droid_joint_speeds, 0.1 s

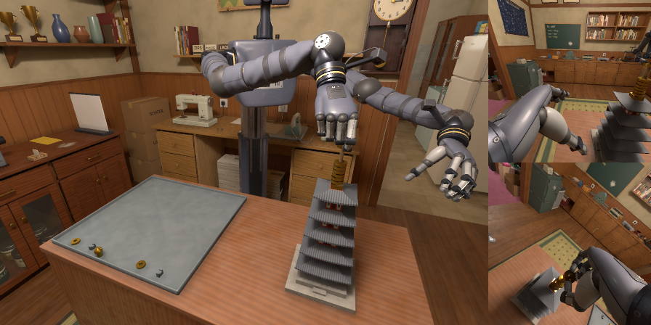R joints 82 7 -61 54 37 -85 63, 741 -63 384, 4 11 -99, 93 -38 -1, 11, tips 17 29 107, 18 64 108, 7 45 63, -10 43 56, -22 42 51. L joints 71 12 -30 17 97 -55 -34, 787 145 293, 3 -70 -71, -93 24 -28, 96, tips 15 12 123, 21 -106 124, 4 -106 125, -13 -107 122, -28 -104 102. Torso joints 805. Base. Camera 1151 -387 580, -88 23 -42, 26 97 -1

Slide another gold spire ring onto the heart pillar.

[-0.17, 0.09, 0.04, 0.14, -0.04, 0.16, 0.10, 1.00, 0.000, 0.000, 0.000, 0.000, 0.000, 0.000, 0.000, 0.000, 0.000, 0.000, 0.000, 0.000, 0.000, 0.000, 0.000, 0.01, 0.00, 0.01, -0.03, 0.01, -0.01, -0.02, 0.00, 0.000, 0.000, 0.000, 0.000, 0.000, 0.000, 0.000, 0.000, 0.000, 0.000, 0.000, 0.000, 0.000, 0.000, 0.000, 0.000, 0.000, 0.000, 0.00]
